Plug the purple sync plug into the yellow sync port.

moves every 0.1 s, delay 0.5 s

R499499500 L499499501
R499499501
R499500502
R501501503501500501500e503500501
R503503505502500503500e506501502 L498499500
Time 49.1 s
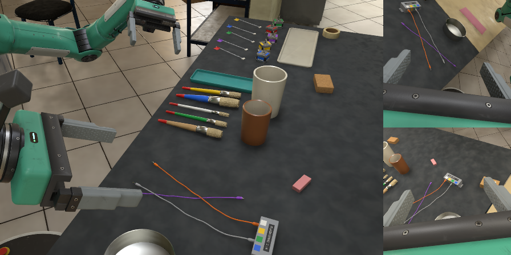C539 R480584333580548536539503408110e415631260 L479605460512543411411465471110e408640540

R505504507503500504500e508501503
R507506508504500504500e508501505
R509507510504500505500e510501505
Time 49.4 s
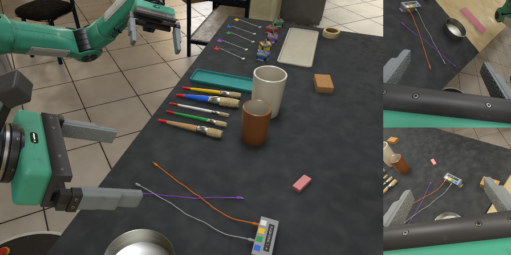C539 R480584333580548536539503408110e415631260 L479605460512543411411465471110e408640540

R510509513504500507500e514500506
R511510516505500508500e516500507
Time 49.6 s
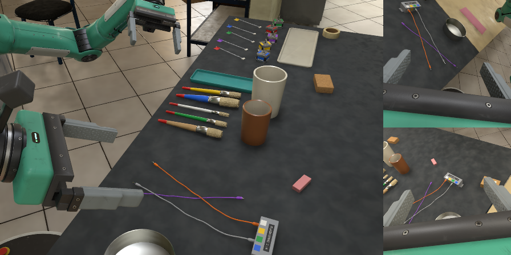C539 R480584333580548536539504408110e416631261 L479605460512543411411465471110e408640540

R512511518505500508500e517500508
R512512519504500508500e518499509
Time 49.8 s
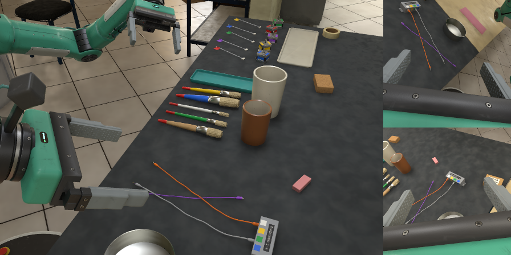C539 R482585335578550537539508408110e417632261 L479605459512543411411465471110e408640540

R512513522504500509500e519498510
R513514524503500510500e521497510
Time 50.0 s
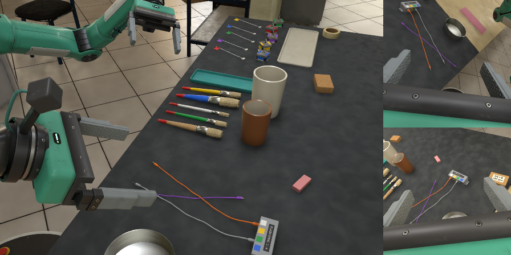C539 R484587337576552539538512408110e420632263 L479605459512543411411465471110e408640540

R512516526502501510500e522495511
R511516527502502510500e522494512
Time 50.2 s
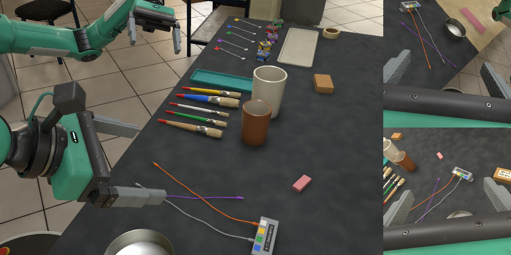C539 R487590340573555541537518409110e423632264 L479605459512543411411465471110e408640540

R511516527501502510500e523492513
R511516527499502509500e523490513
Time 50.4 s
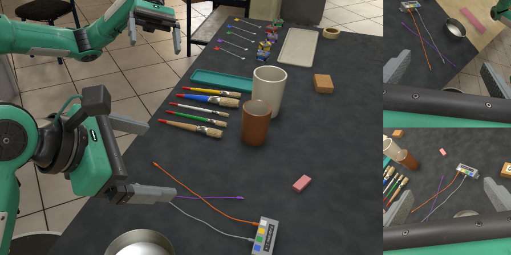C539 R490593344569558542536523409110e427632266 L479605459512543411411465471110e408640540

R510517527498502509500e522488512
R509517525498503508500e521487514
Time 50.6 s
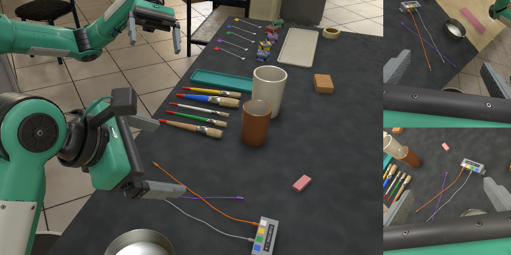C539 R493597349565563544533528410110e432630268 L479605459512543411411465471110e408640540

R508518523497504508500e520486513
R507518521495504507500e519483512
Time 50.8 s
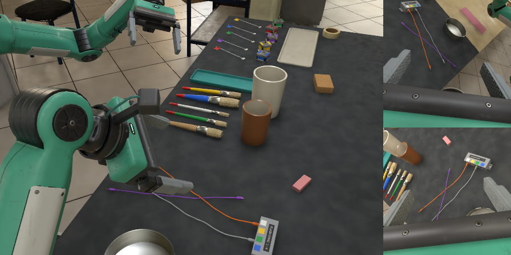C539 R496601355560567543529532410110e437629271 L479605459512543411411465471110e408640540

R507517518495504506500e517482511
R507516515495505505500e516481512
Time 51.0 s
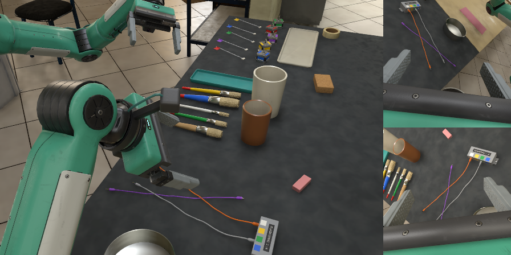C539 R499605361556571542525534409110e442626274 L479605459512543411411465471110e408640540

R507515512494506504500e515481511
R507514509493506503500e514481511
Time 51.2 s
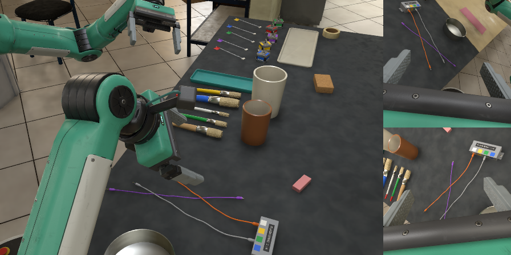C539 R502609366552576540521534408110e446623277 L479605460512543411411465471110e408640540

R506513506494506502500e511482509
R506511503494506502500e510483509
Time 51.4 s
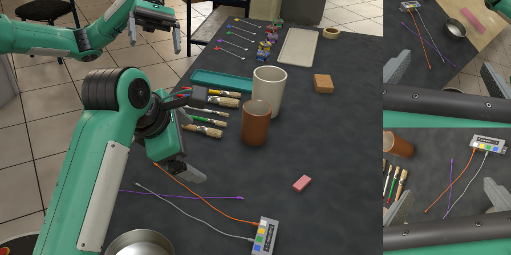C539 R504613371548580535516531406110e450619279 L479605460512543411411465471110e408640540

R505509501494505502500e508484506 L499499500
R505508500495505501500e507485507
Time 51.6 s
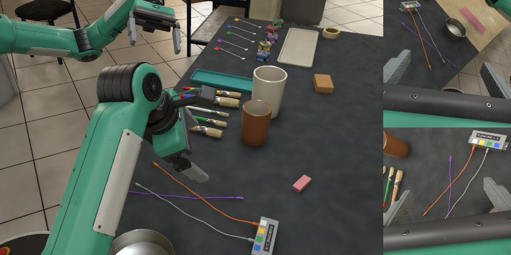C539 R506618374546583530511528405110e454615281 L479605460512543411411465471110e408640540

R504507499496504500500e505487506
R503505498496504500500e504489504
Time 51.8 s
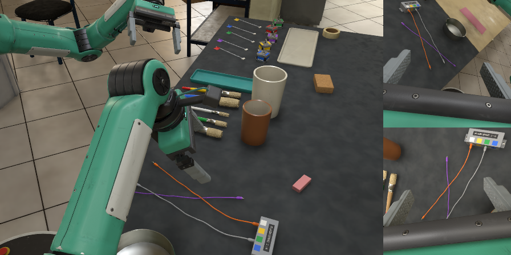C539 R508621376545586523505523403110e457611284 L479605460512543411411465471110e408640540

R502503498497503500500e504493505
R502502499498502500500
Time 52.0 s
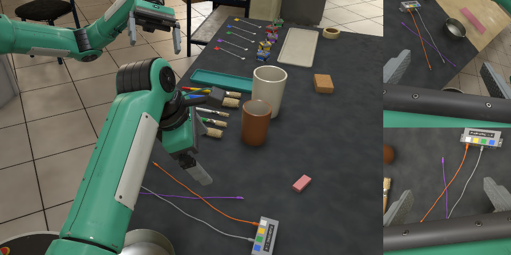C539 R509624377545588517500519402110e459607285 L479605460512543411411465471110e408640540

R501501499
R499500499
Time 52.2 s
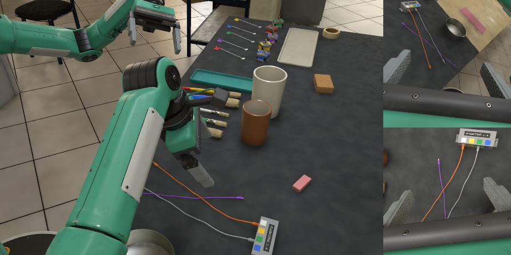C539 R511626377544589512496515401110e460603287 L479605460512543411411465471110e408640540

hold
hold
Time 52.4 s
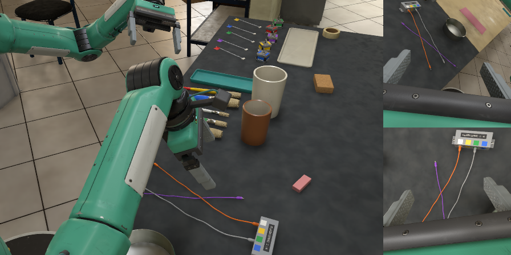C539 R512628377544589508493512401110e461601287 L479605460512543411411465471110e408640540

hold
hold
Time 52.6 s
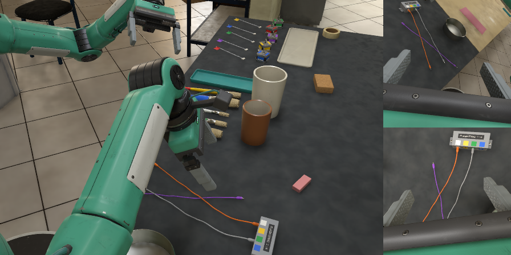C539 R512628376544589506492510401110e462600288 L479605460512543411411465471110e408640540

hold
R498498500
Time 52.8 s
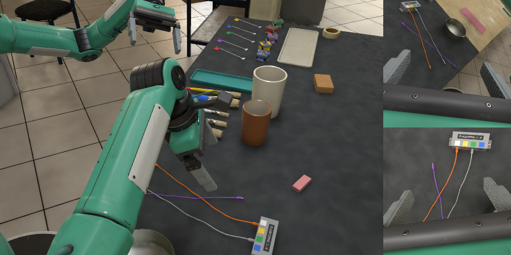C539 R513628376544589505491510401110e462600288 L479605460512543411411465471110e408640540

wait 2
R499500500500500500486
R502504504
R505510509500500500460
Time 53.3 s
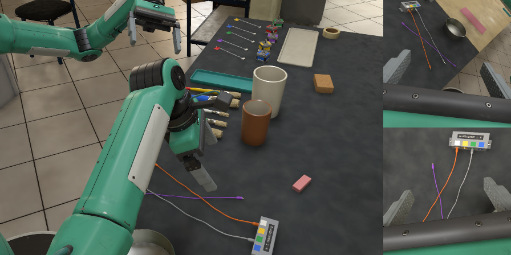C539 R512628376544589505491510401110e462600288 L479605460512543411411465471110e408640540

R510519516500500500466
R515526521500500500460e512509518
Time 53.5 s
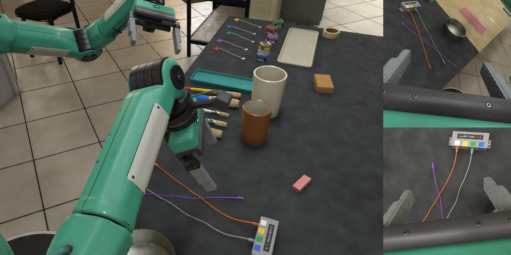C539 R512628376544589505491510401110e462600288 L479605460512543411411465471110e408640540

R516529522500500500466
R514530521500500499483
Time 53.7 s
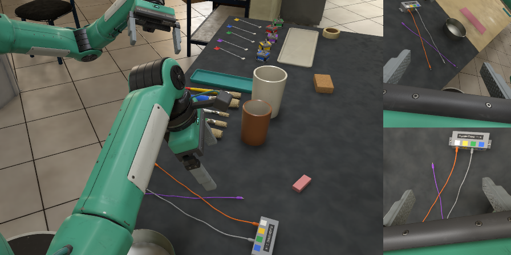C539 R512629376544589505491510401097e461600288 L479605460512543411411465471110e408640540

R511532517
R508533513
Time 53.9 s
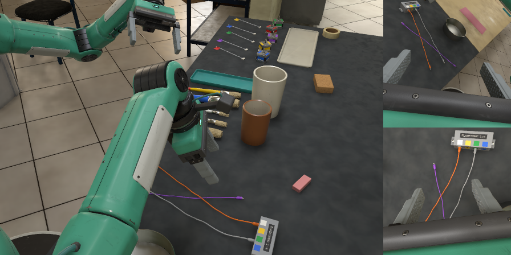C539 R514632379544590505491510401064e463601290 L479605460512543411411465471110e408640540

R505526508
R502515504
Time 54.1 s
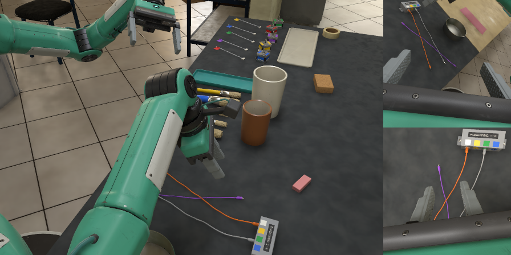C539 R518638384544590505491510401030e465603294 L479605460512543411411465471110e408640540

R500506502
hold
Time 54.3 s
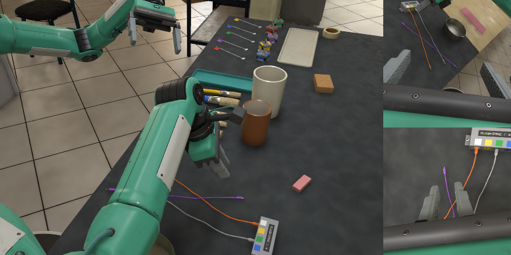C539 R521646388544590505491510401024e468606298 L479605460512543411411465471110e408640540

hold
hold
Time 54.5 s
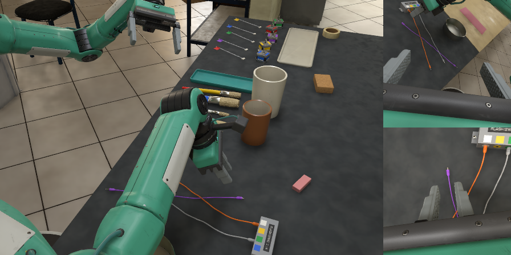C539 R523653391544590505491510401024e469610301 L479605460512543411411465471110e408640540

R501502500500500503500
R503506500499500507500
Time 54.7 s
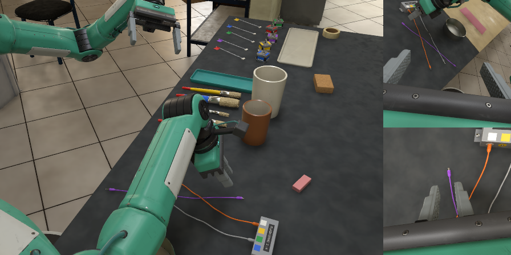C539 R524656391544589505491510401024e469612302 L479605460512543411411465471110e408640540

R505510500498501511500
R507513499498501513500
R507514499498500514500
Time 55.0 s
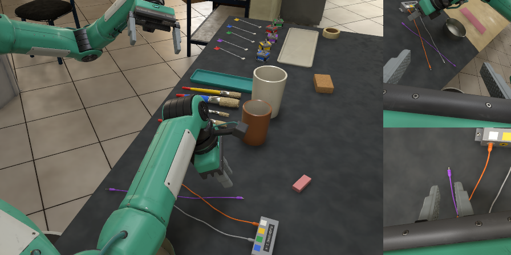C539 R524656391545589505491510401024e469612302 L479605460512543411411465471110e408640540

R507514499498501514500
R507516500498501513500
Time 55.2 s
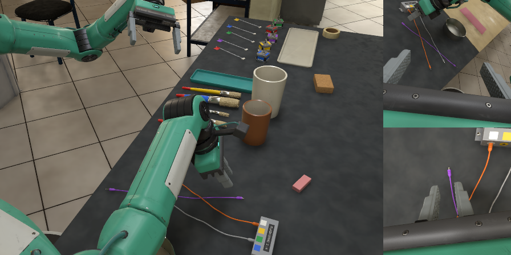C539 R524657391543590505491510401024e469612302 L479605460512543411411465471110e408640540

R505518500498500511500
R502516500498500507500
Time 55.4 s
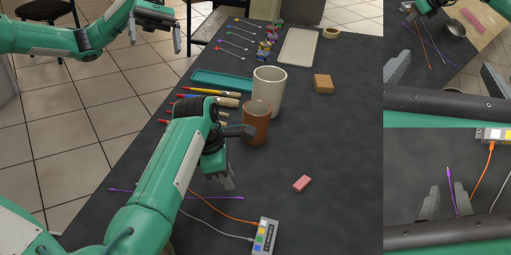C539 R525659391535593504490508401024e470612305 L479605460512543411411465471110e408640540

R500511499
R499507499
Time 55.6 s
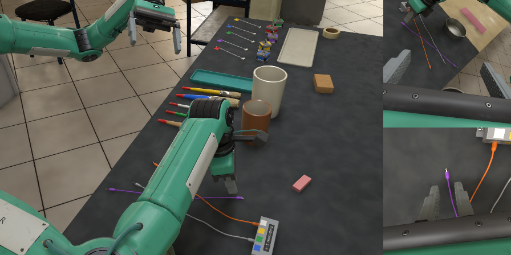C539 R527663391525597502489505401024e472613308 L479605460512543411411465471110e408640540

R499504499
hold
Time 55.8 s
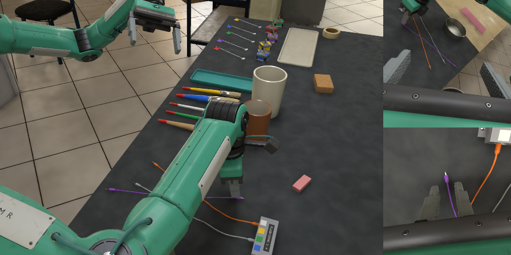C539 R529666391515599501488502401024e473614312 L479605460512543411411465471110e408640540

hold
R500499500500500500476
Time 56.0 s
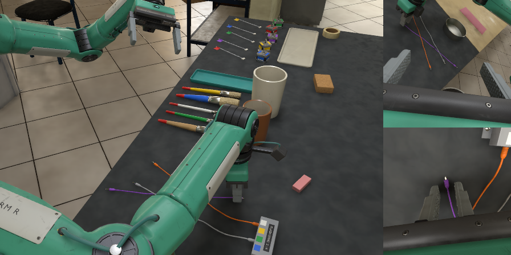C539 R530670391508600499488500401024e474616315 L479605460512543411411465471110e408640540

hold
hold
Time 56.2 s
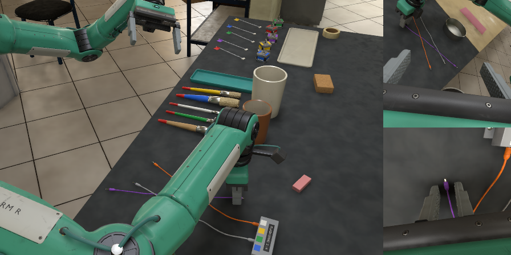C539 R530672391508600499488500401024e474616315 L479605460512543411411465471110e408640540

hold
hold
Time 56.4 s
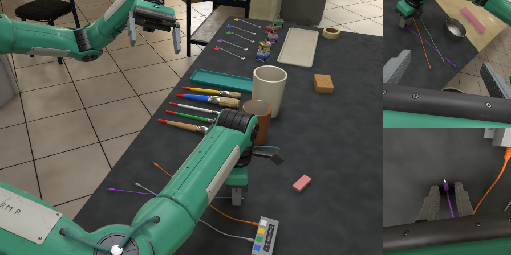C539 R530673391508600499488500401024e474617315 L479605460512543411411465471110e408640540

R499493500500501500500
R498485498500502500500
